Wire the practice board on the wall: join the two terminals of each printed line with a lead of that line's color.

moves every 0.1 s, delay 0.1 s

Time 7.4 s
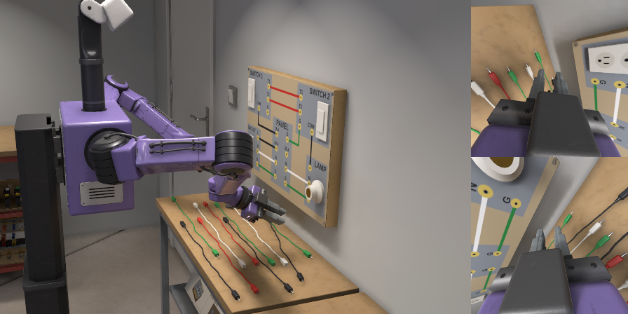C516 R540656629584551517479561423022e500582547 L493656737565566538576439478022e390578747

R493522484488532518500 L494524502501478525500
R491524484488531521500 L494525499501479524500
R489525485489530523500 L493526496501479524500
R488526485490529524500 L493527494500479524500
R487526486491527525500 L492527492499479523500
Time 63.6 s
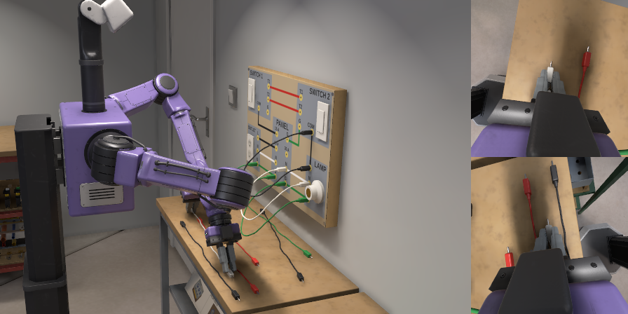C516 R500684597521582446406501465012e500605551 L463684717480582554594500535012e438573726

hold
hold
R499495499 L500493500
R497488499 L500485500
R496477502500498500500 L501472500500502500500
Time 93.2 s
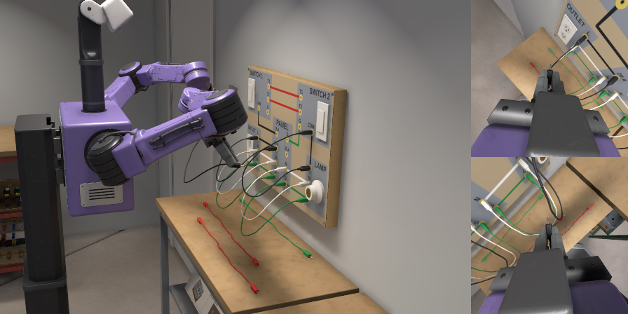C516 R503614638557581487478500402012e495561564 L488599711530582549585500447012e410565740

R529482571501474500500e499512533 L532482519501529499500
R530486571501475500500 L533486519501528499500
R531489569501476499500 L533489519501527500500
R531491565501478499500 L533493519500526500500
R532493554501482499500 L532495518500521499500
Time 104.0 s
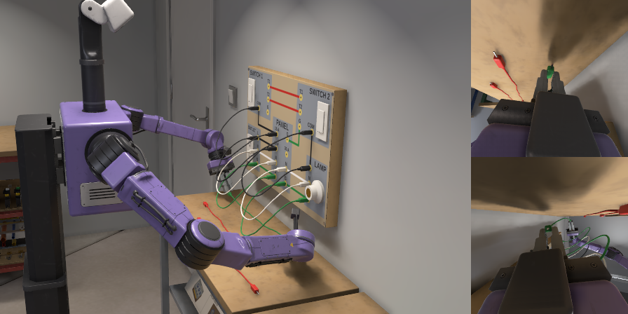C516 R541675629496538592402515490012e482631529 L495677746531586459591485538012e404604746

R426499480500493504500 L437499483498501504500
R426501478498490505500 L437501481497501505500
R426502476497488507500 L438502479497502507500
R429504474495486508500 L440504478496503508500
R436506475494486508500 L446507479496503509500
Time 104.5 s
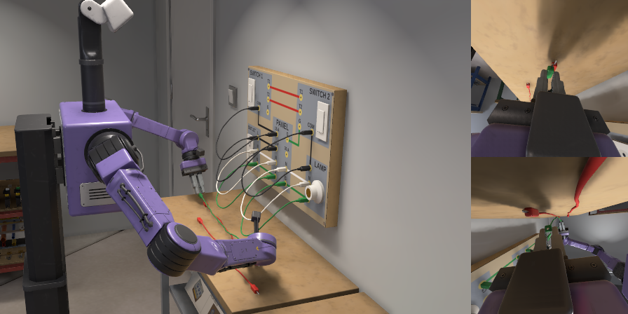C516 R508675619483540590403508478012e470625509 L468676738525586456593492537012e380597748

R454512482494489505500 L461513485497502507500
R474517490494493503500 L478517491
R490519496495496501500 L491518496
R498516498496498500500 L498515499
R500510499 L500509500
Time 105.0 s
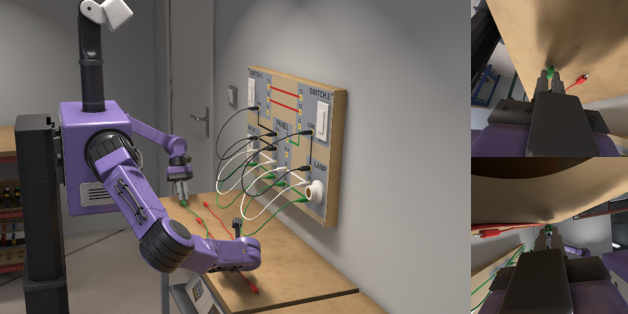C516 R493681614469545583406500465012e467620504 L455682733518587453594500535012e372595746

R499504500499500499510 L500504500500500500510
R500501500500501499509 L500502500
hold
R500500500500500500500
R500499500499500500500
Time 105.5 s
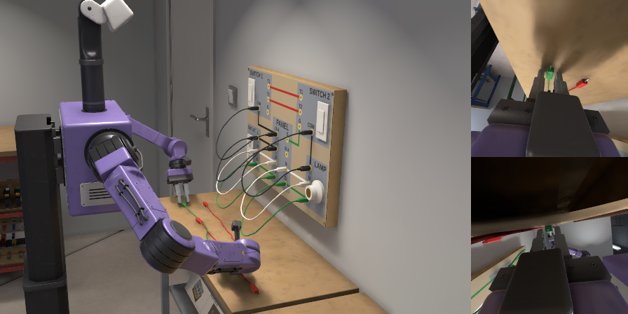C516 R493683613470547583406500466021e467621505 L455684733517587453594500535022e373595747

R500500500495500498500 L500500499503500502500
R500500500489500496500 L500500500507500503500
R499501500482499493500 L500501500512500505500
R499501500476500491500e511489503 L500501500516500506500
R499501500473500489500 L500501500518500507500
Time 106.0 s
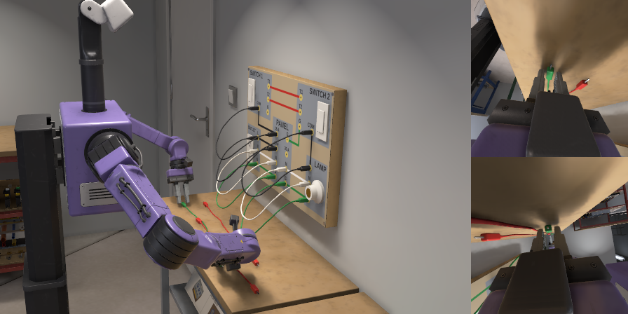C516 R493683613472560575406500465021e469619505 L455684733514591462594501535022e373595747

R500501500472500488500 L500501500519500507500
R501502500472501487500 L500501500519500507500
R502503500472501487500 L500502500519500507500
R502503500472501486500 L500501500519500508500
R502503500472501486500 L500501500520500508500
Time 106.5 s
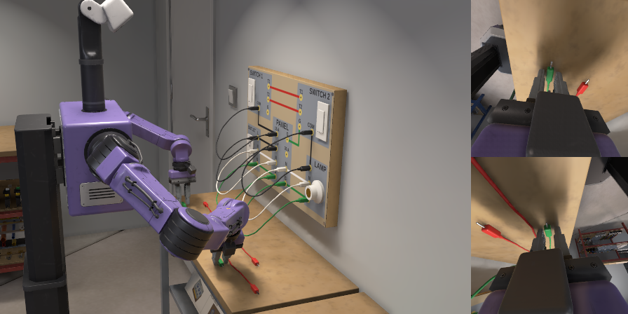C516 R492684614486589543406502465021e477616510 L455685733504599489594500535022e376596747

R501503500472501486500e528505540 L500500500520500508500
R501502501472502486500 L500499500519500507500e519511501
R501501501471502487500 L500498500519500507500
R500499501471502489500 L500498500519500507500
R500499500470501491500 L500498500519500508500
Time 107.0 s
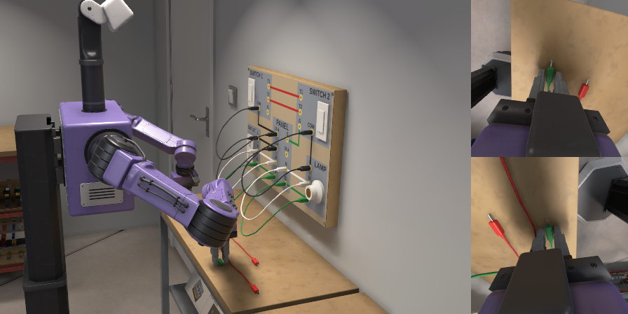C516 R493685614505600501406506466021e489618528 L455685733493598519594500535022e384600748

R500498500470501492500 L500498500519500508500
R500498500470500492500 L500499500519500508500
R499498500471500492500 L501499500519500507500
R500498500475500493500 L500499500516500506500
R500498500481501494500 L500499500513500504500
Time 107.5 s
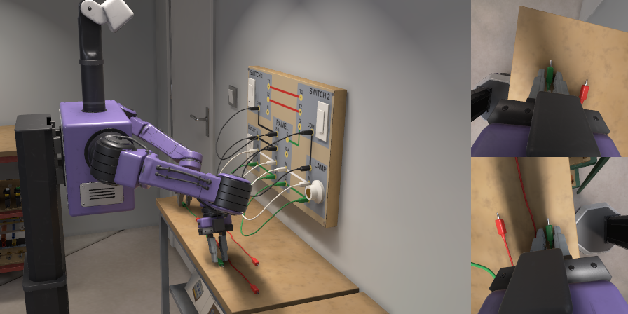C516 R493684614517589458406501465021e499610556 L455684733482587546594500535022e396604747

R500499500489501497500 L500500500507500503500
R499500499495500499479 L500500499503500501478
hold
hold
R500500500 L500500500
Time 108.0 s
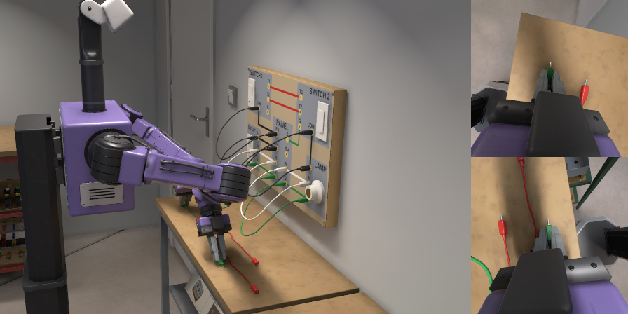C516 R493684614520582446406500465012e500607568 L455684733480582553593500536012e402605746

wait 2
R499495500 L500493500
R498488499 L500485500
R496476499501499500500e503488495 L499471498500501500500
R496464499501497500500e504480494 L498459494500502500500
R498451501501493499500 L498448486500505500500
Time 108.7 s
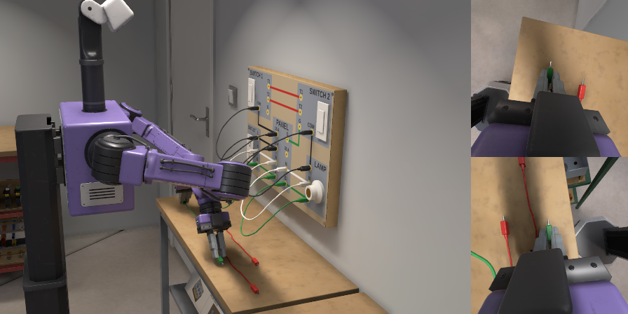C516 R492681614520582446406500465012e500605567 L455680733480582553594500535012e401602747

R501441502501488499500 L498442479500506499500e493482503
R503434505501484499500 L502439472499508499500
R505431506501481499500 L508437468497508498500
R506431506501480499500 L516437465495509497500
R507433505502480499500 L523437464494509496500
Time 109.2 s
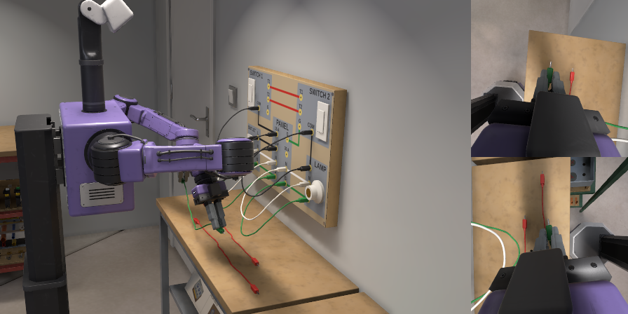C516 R492655615531583453415502448012e502587564 L455655724487584553597498526012e399594748

R507435505502480499500e492457482 L527439463493510496500
R506437505502480499500 L530439463493511495500
R507439505502479499500 L532441463493514494500
R508441506502478498500 L533443462493517493500
R511442507502477498500 L536447463494520492500
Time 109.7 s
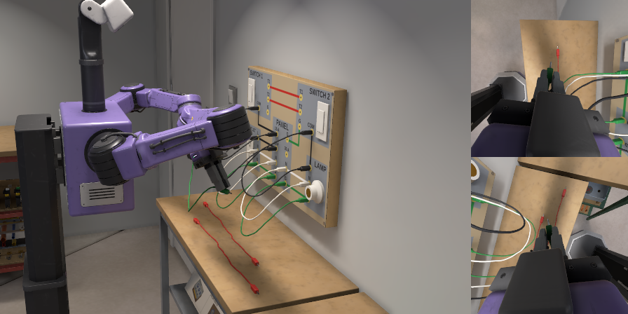C516 R495626618544584468435506424012e498567557 L467627708501589546599493510012e410582745

R513445509502476498500 L539452464495523491500
R519450512503476499500 L543461466497527490500
R524456516503476499500 L545470468499529489500
R529463520503476499500e498502485 L548478470501531489500
R533469524503476498500 L550485471502531490500
